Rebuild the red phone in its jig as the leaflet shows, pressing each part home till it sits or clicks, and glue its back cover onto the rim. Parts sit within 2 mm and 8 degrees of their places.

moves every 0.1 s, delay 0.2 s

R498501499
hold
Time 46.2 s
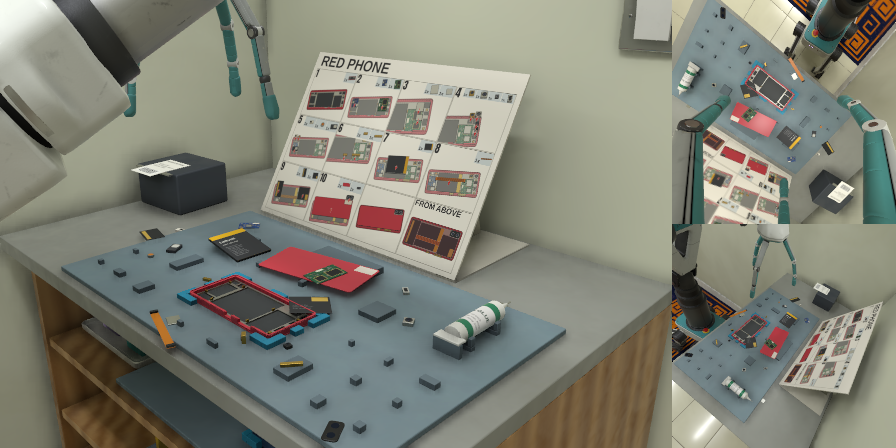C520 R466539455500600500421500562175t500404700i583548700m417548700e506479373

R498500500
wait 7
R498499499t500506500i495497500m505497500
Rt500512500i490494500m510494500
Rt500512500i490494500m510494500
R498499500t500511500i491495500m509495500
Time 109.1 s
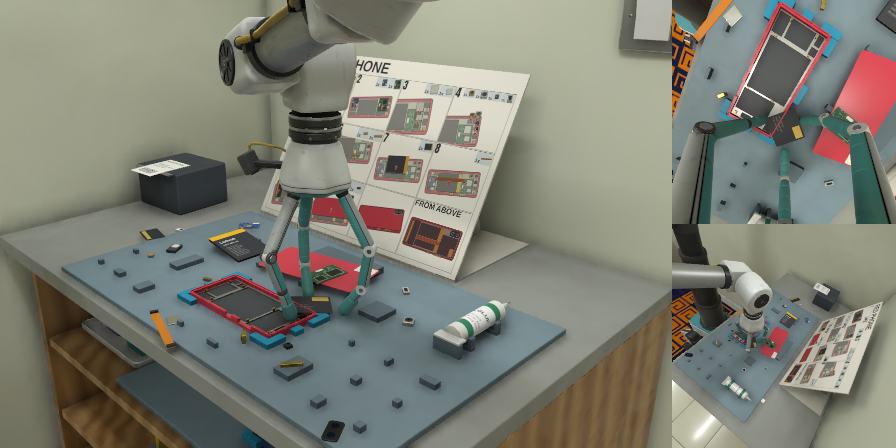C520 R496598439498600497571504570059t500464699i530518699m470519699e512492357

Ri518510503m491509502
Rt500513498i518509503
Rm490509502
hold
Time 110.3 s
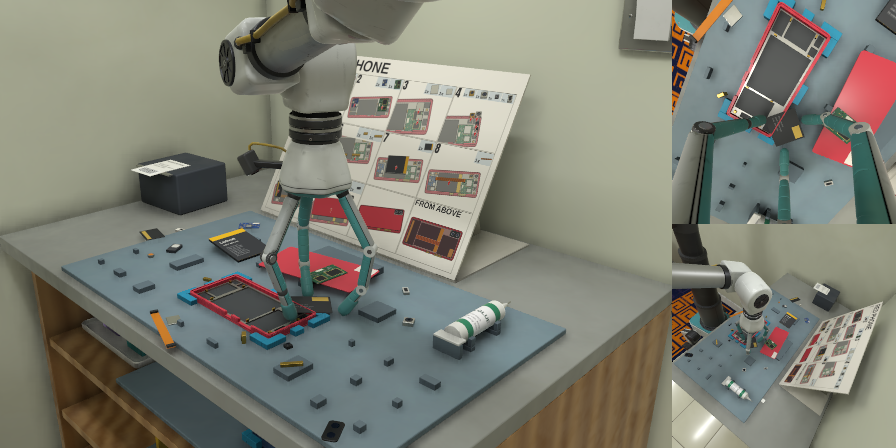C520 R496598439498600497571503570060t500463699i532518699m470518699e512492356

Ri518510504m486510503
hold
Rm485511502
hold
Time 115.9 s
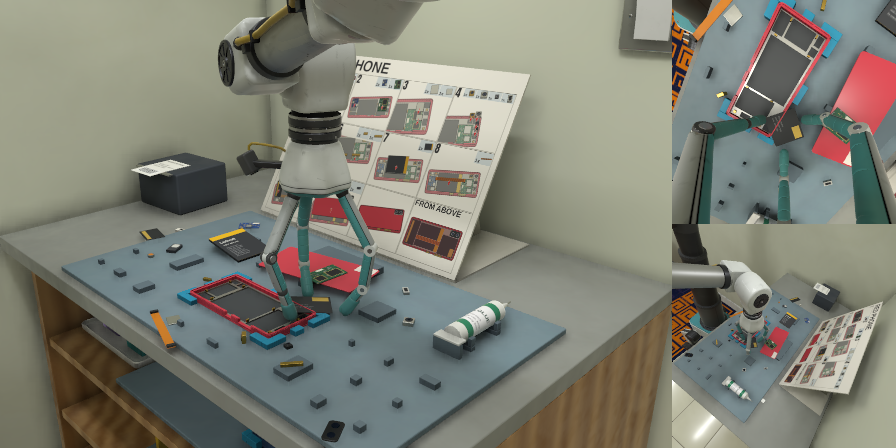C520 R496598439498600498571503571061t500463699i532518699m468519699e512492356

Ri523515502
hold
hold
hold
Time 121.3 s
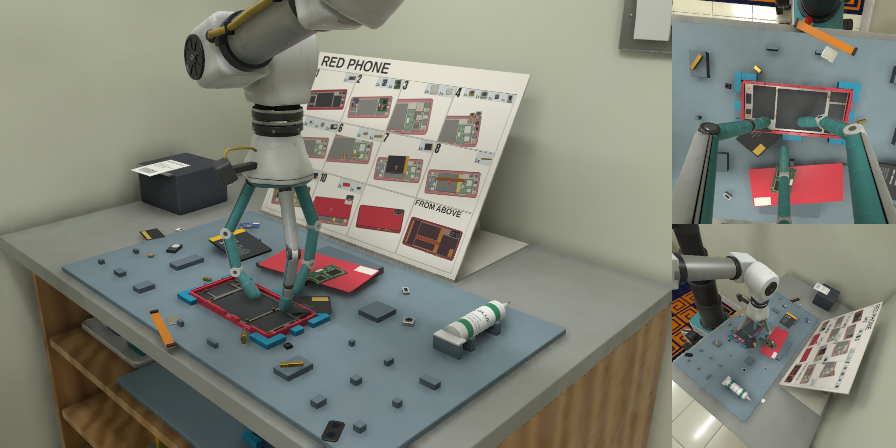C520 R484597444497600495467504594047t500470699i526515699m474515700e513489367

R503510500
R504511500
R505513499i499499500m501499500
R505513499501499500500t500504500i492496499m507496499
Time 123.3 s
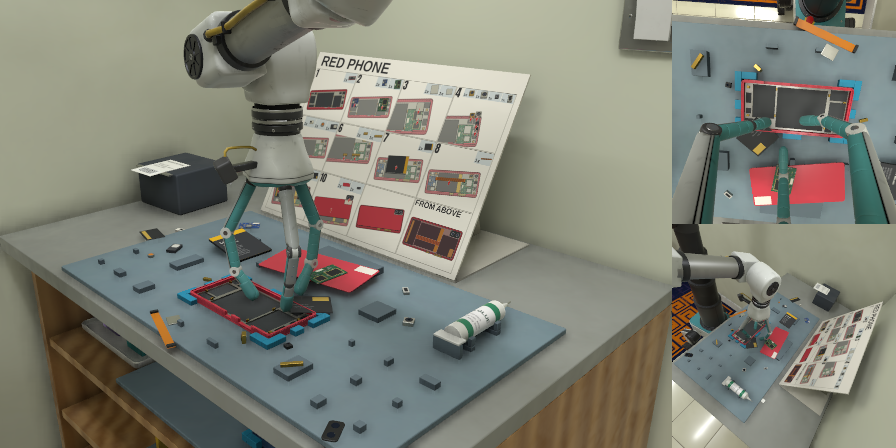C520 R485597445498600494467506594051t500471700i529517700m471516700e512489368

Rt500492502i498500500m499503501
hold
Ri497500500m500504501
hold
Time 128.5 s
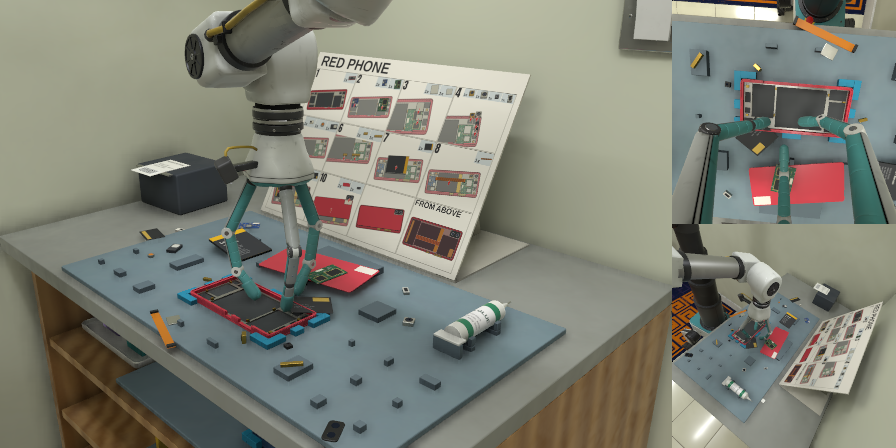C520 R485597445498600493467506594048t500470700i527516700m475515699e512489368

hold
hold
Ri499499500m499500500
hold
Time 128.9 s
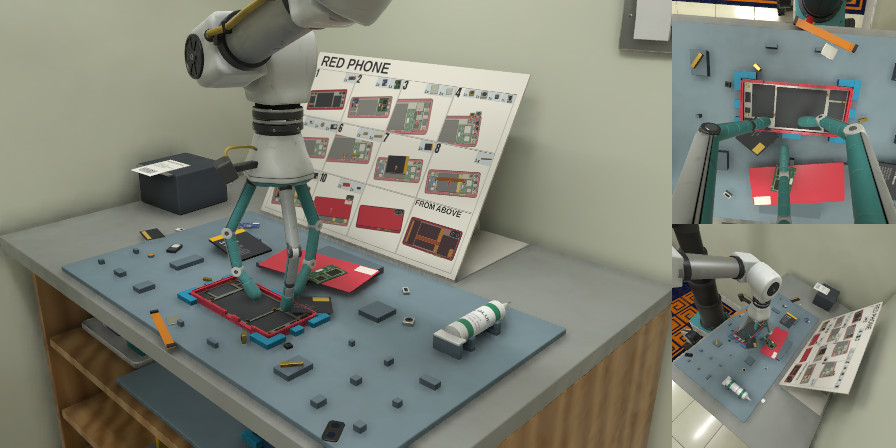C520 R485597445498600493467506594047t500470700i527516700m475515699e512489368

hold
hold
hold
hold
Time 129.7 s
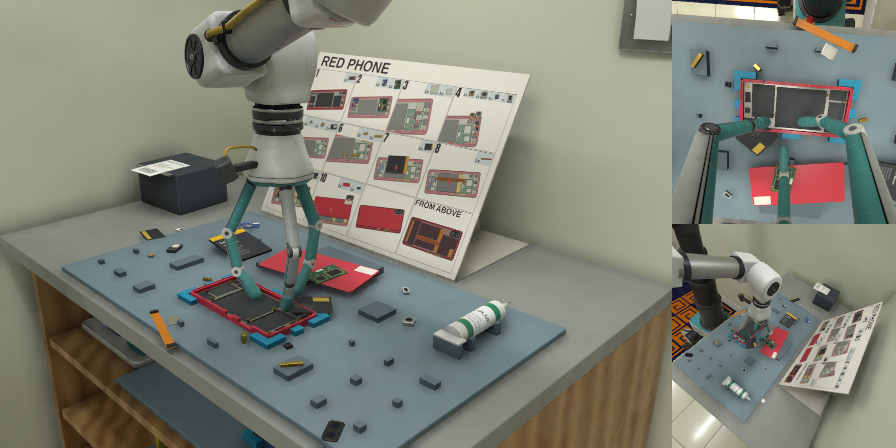C520 R485597445498600493467506594048t500470700i526515700m474515699e512489368

Ri499499500
hold
Rt500492502
hold
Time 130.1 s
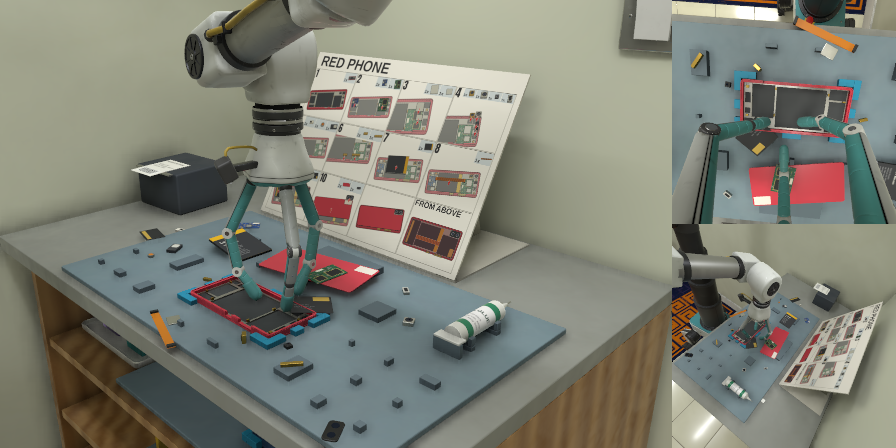C520 R485597445498600493467506594047t500470700i526515700m474515699e512489368

hold
hold
Rt500493503m499501500
hold
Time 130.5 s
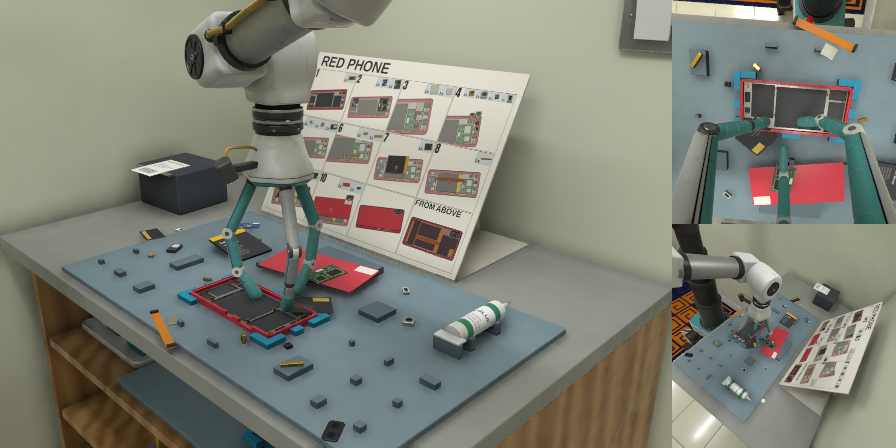C520 R485597445498600493467506594047t500469699i526514699m474514699e512489368

Ri501500500
hold
hold
hold
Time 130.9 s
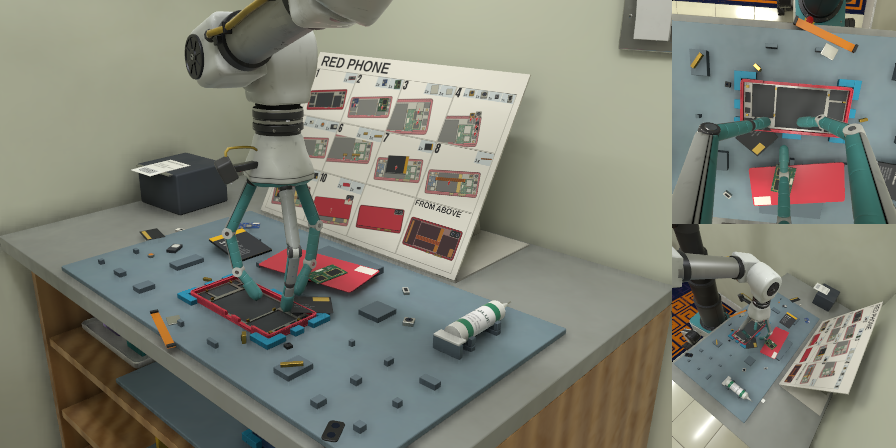C520 R485597445498600493467506594047t500470699i525515699m474515699e512489368

hold
hold
Ri501501501m500500501
hold
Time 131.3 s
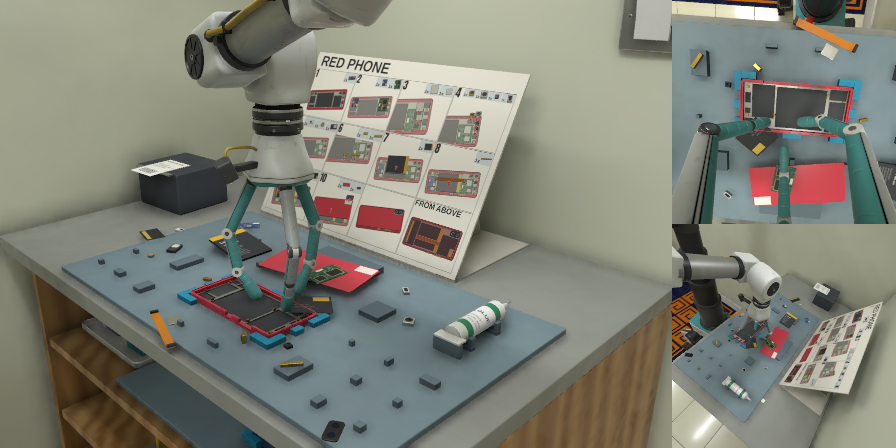C520 R485597445498600493467506594047t500470699i526515699m474515699e512489368

hold
hold
hold
Rm499500500
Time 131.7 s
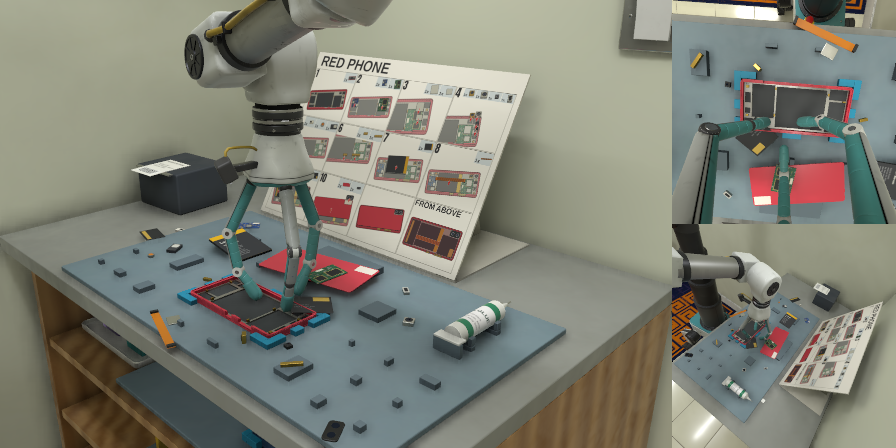C520 R485597445498600493467506594047t500470700i526514700m474515700e512489368

hold
hold
Ri502502500
hold
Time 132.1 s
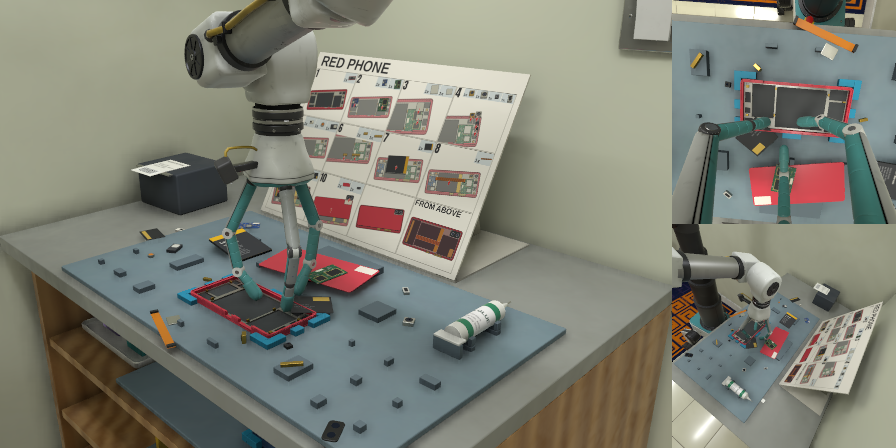C520 R485597445498600493467506594047t500470699i526514700m474515699e512489368

hold
hold
hold
hold
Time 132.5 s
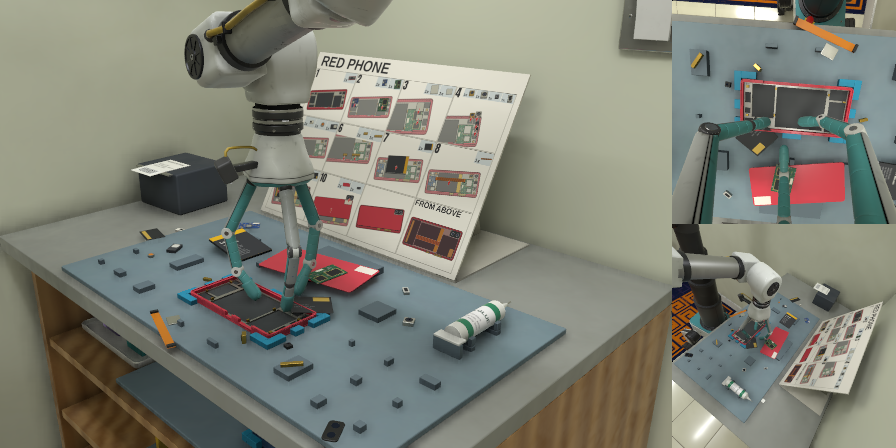C520 R485597445498600493467506594048t500470699i527516699m474515699e512489368

Rt500492503
hold
Ri500500501
hold
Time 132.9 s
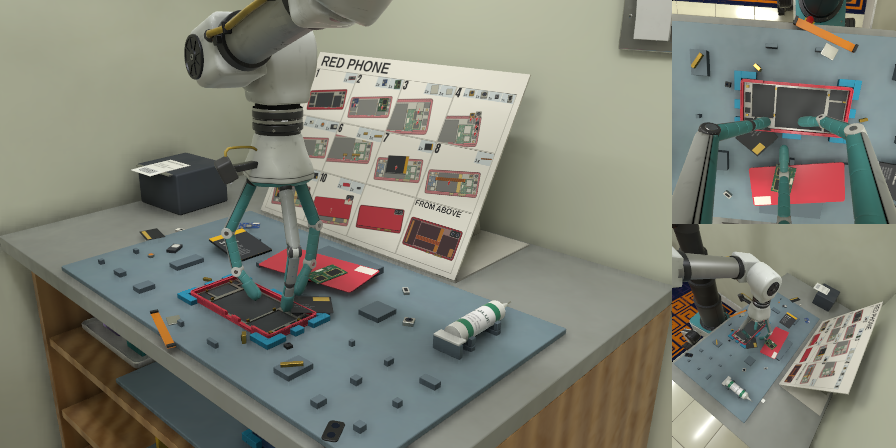C520 R485597445498600493467506594048t500470700i527516699m474515699e512489368

hold
hold
hold
hold
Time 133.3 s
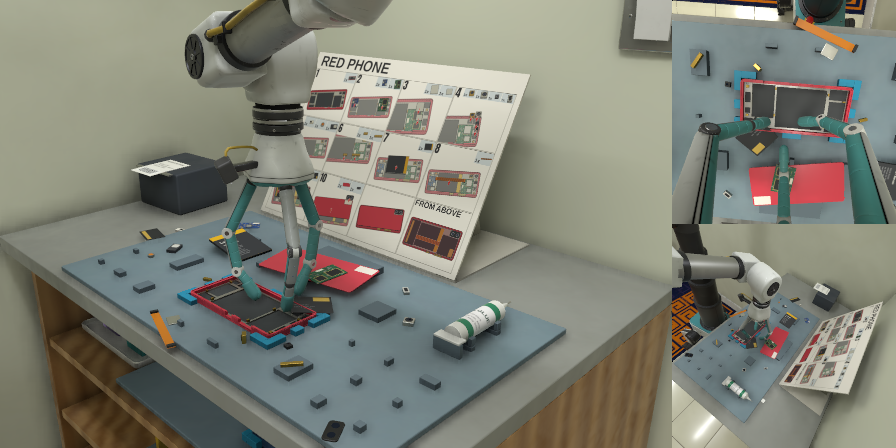C520 R485597445498600493467506594048t500470700i527515700m474515699e512489368

hold
hold
hold
hold
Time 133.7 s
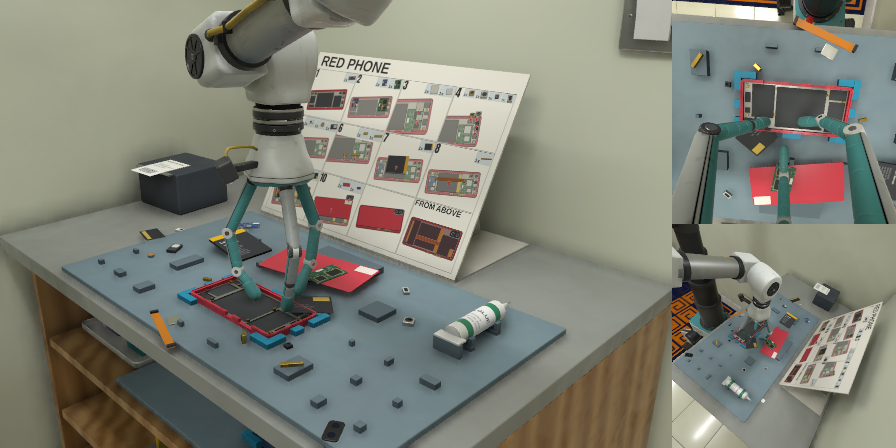C520 R485597445498600493467506594048t500470700i527515700m474515699e512489368

Ri499500500
hold
hold
hold
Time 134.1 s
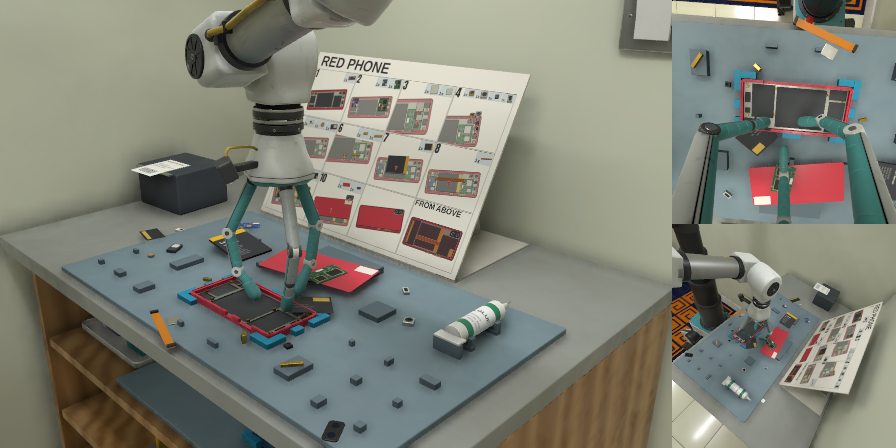C520 R485597445498600493467506594048t500470700i527515700m474515699e512489368

hold
hold
Ri499499500
hold
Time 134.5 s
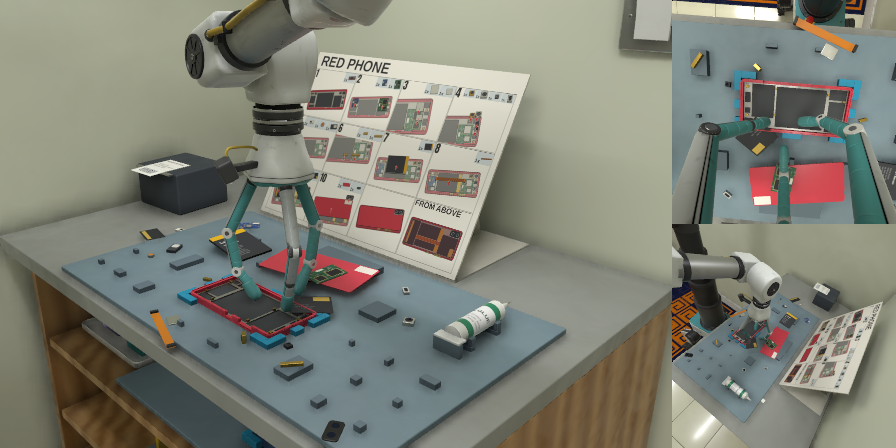C520 R485597445498600493467506594048t500470700i527515700m474515699e512489368

Rm500501500
hold
Rt500493502
hold
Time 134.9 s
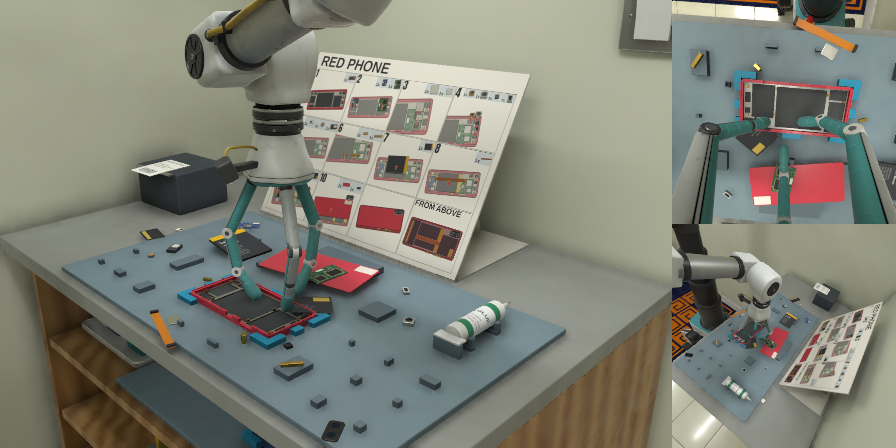C520 R485597445498600493467506594048t500470700i526515700m474515699e512489368

hold
Ri499500500
hold
hold
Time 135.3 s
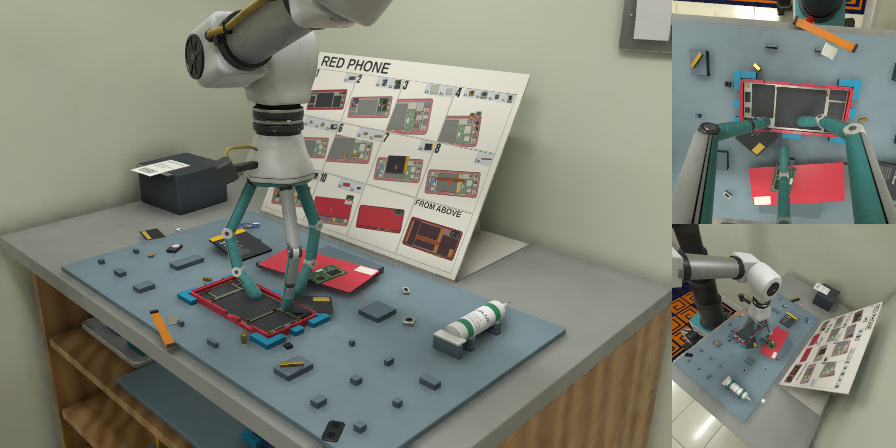C520 R485597445498600493467505594048t500470699i526515699m474515699e512489368

Rt500493503
hold
hold
hold
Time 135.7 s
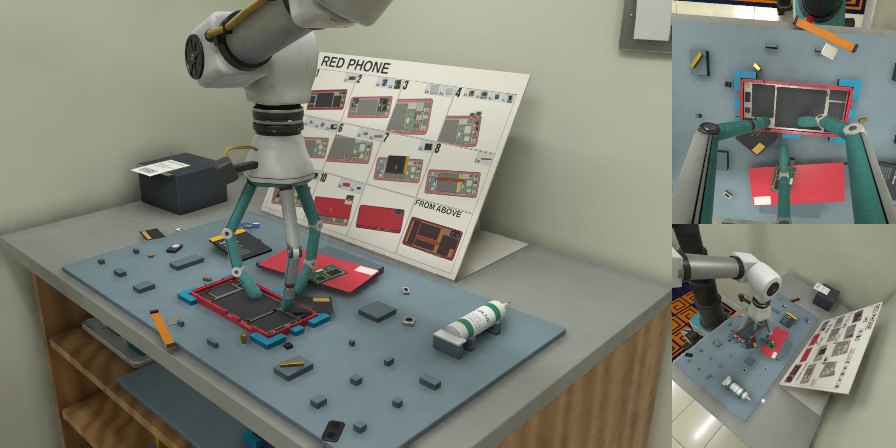C520 R485597445498600493467506594048t500470699i526515699m474515699e512489368

hold
hold
hold
hold
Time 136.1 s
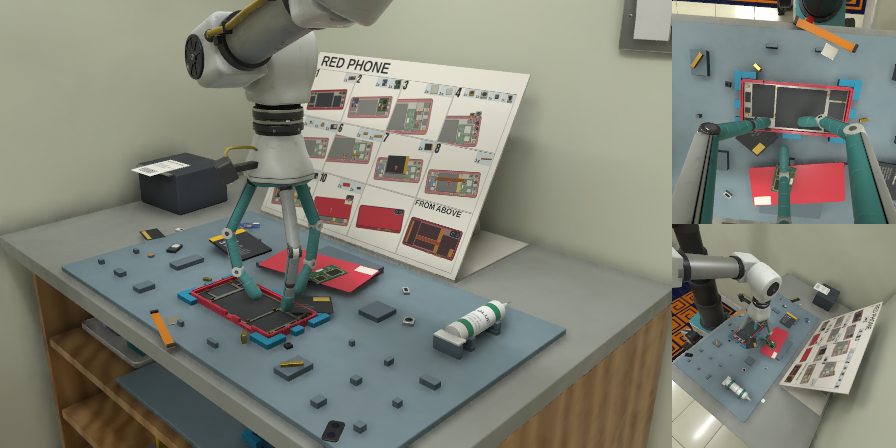C520 R485597445498600493467506594048t500470699i526515699m474515699e512489368

Rm499500501
hold
Ri498499500
hold
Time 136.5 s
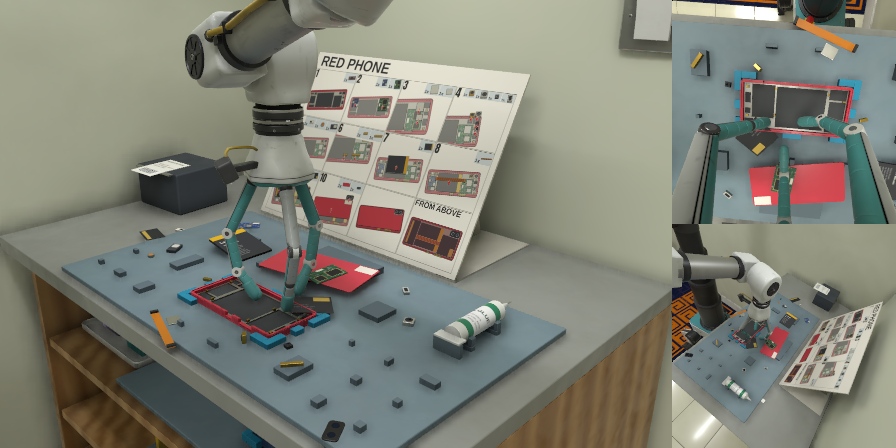C520 R485597445498600493467506594048t500470699i526515699m474515699e512489368

Ri499500500
hold
hold
hold
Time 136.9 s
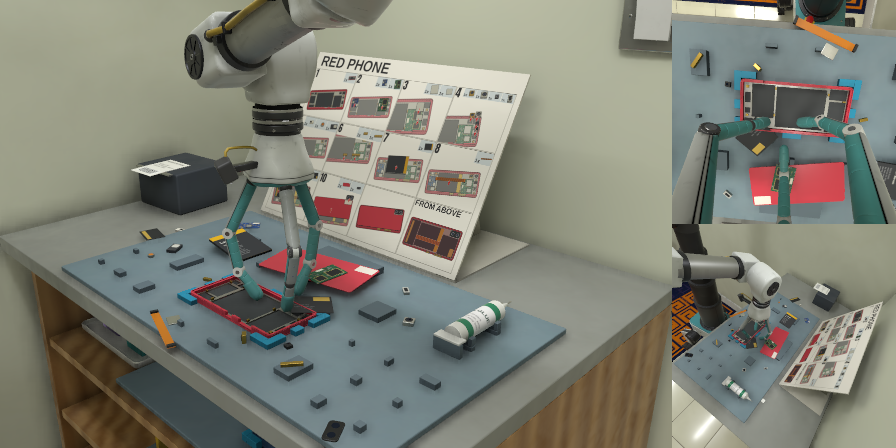C520 R485597445498600493467506594047t500470700i525514699m474515700e512489368

Ri501501500
hold
hold
hold
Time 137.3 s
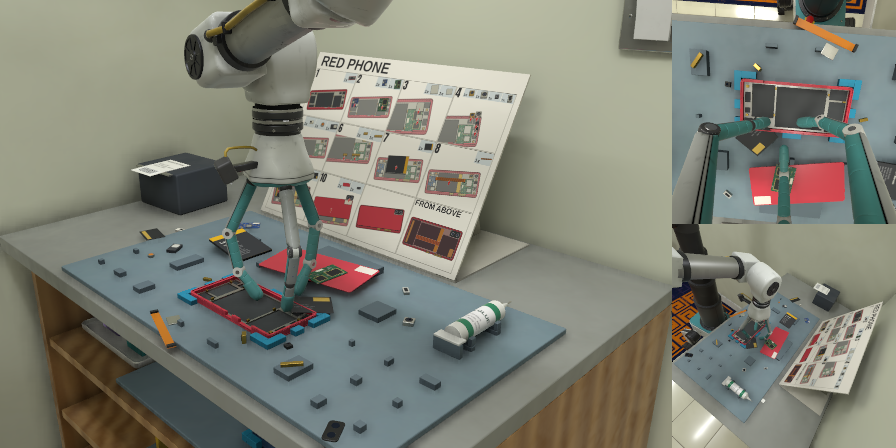C520 R485597445498600493467506594047t500470699i525515699m474515700e512489368

hold
Ri501500500
hold
hold
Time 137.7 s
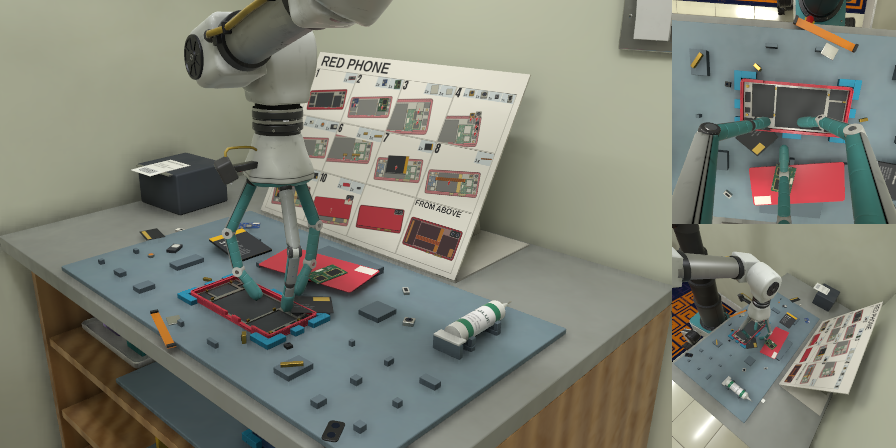C520 R485597445498600493467506594047t500470699i526515699m474515700e512489368

Rt500493503m498501500
hold
hold
hold
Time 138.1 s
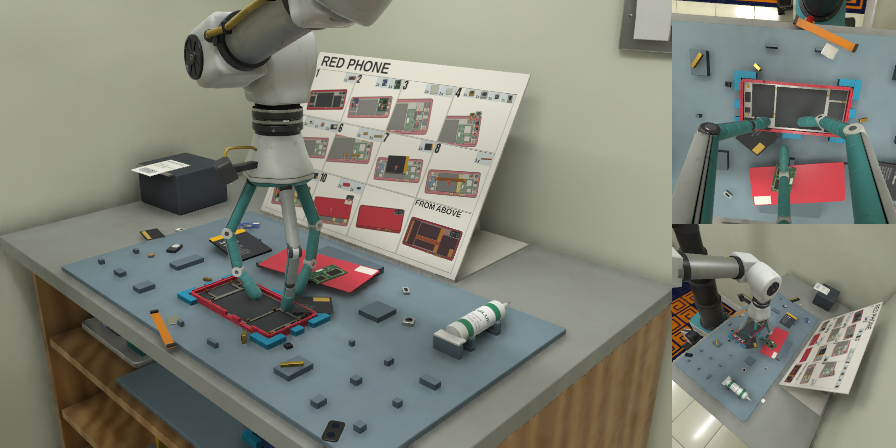C520 R485597445498600493467506594047t500470700i526515699m474515699e512489368

hold
hold
hold
Rm499500501
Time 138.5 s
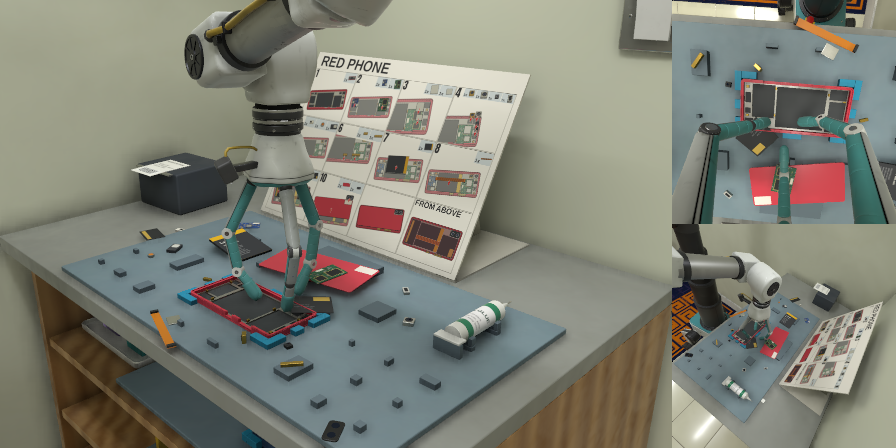C520 R485597445498600493467506594048t500470700i526515699m474515699e512489368

R505515497503499501500
R506515497
R506516497504499501500
hold
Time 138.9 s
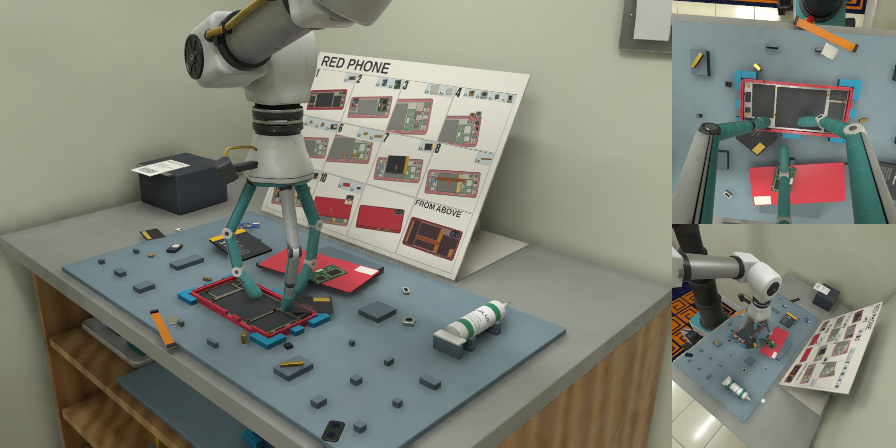C520 R485597445498600493467506594048t500470700i526515699m474515700e512489368

R507516497504499501500
Rm498500500
hold
Rm500500499
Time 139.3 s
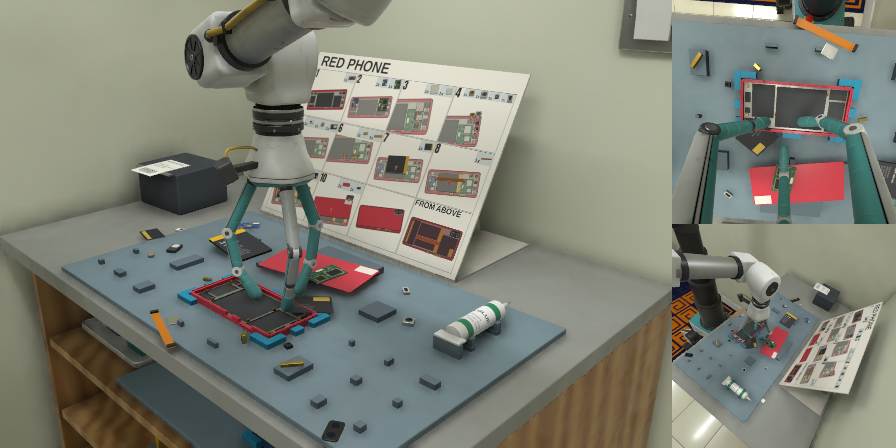C520 R485597445498600495468504595048t500470700i526515699m474515700e513489367

hold
Rt500492503m501500500
hold
hold
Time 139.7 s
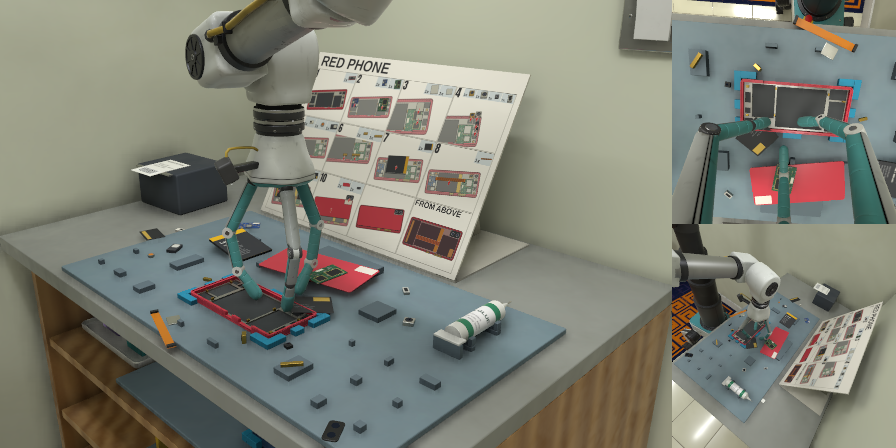C520 R485597445498600495468504595048t500470700i526515699m473515699e513489367

hold
hold
hold
hold
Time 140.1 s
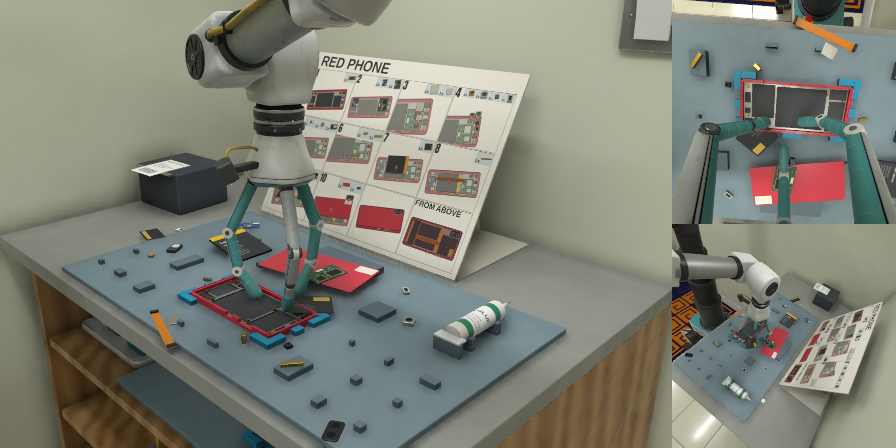C520 R485597445498600495468504595048t500470700i526515699m473515700e513489367

hold
hold
hold
hold
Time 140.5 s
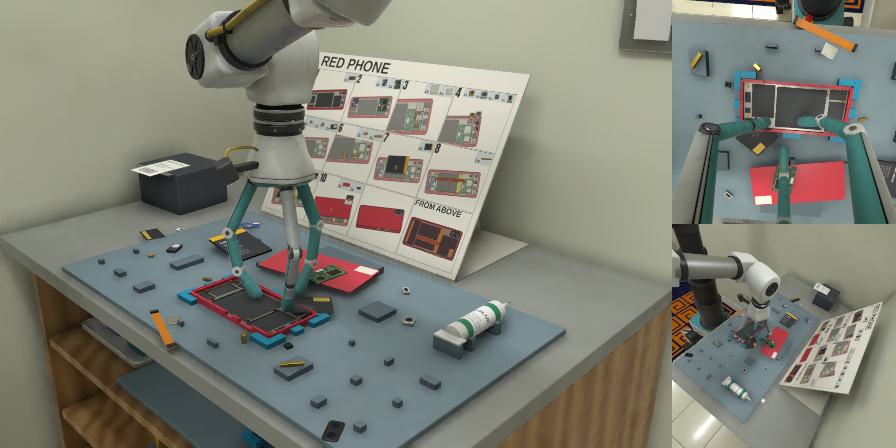C520 R485597445498600495468504595048t500470700i526515699m473515700e513489367

Rt500491503
hold
hold
hold
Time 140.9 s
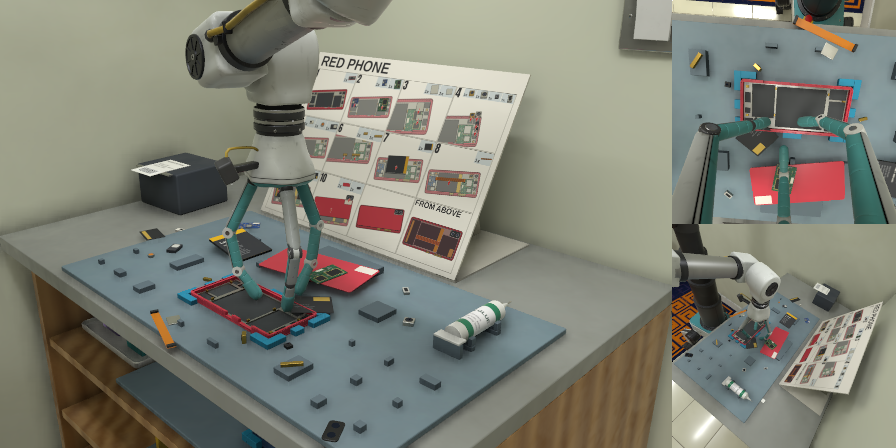C520 R485597445498600495468504595048t500470699i526515699m473515700e513489367

hold
hold
hold
hold
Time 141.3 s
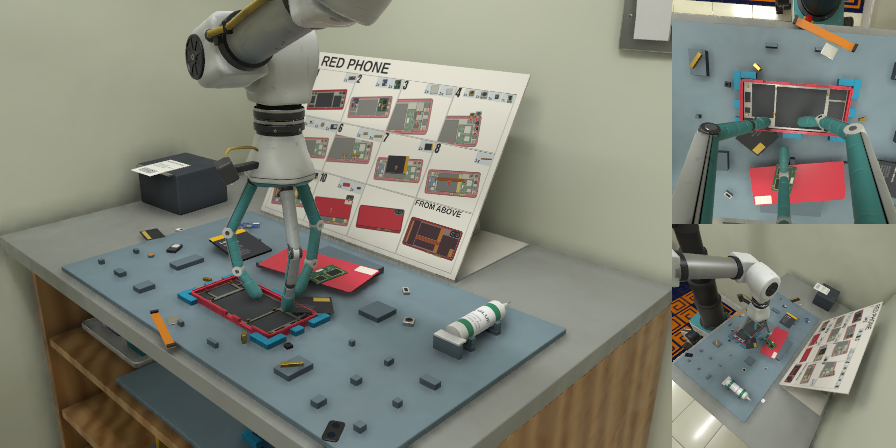C520 R485597445498600495468504595048t500470699i526515699m473515700e513489367

hold
hold
hold
hold
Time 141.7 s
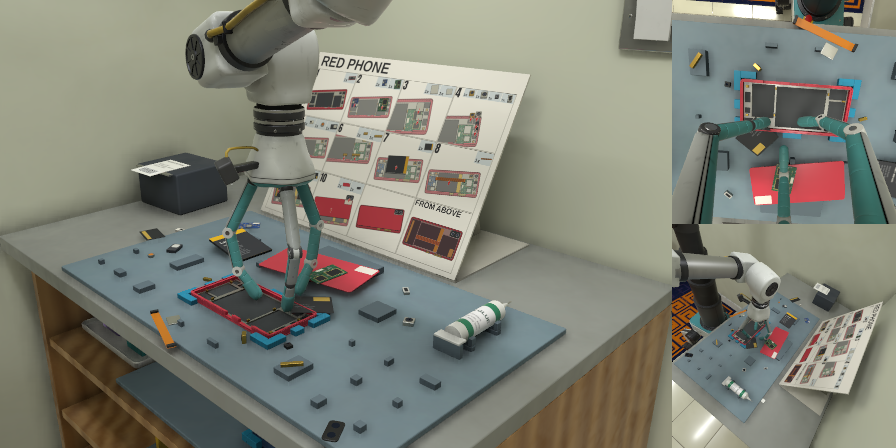C520 R485597445498600495468504595048t500470699i526515699m473515700e513489367

hold
hold
hold
hold
